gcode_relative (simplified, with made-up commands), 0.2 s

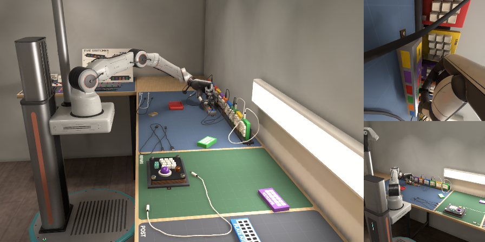R 773 277 40, 8 -84 -53, 100 7 4, 0, tips 22 54 154, 27 78 156, 9 64 88, -15 62 79, -31 60 72. Base. Camera 349 -1652 659, 12 93 -35, 99 -12 1

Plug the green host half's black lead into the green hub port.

G91 G1 X0.4 Y0.4 Z4.8
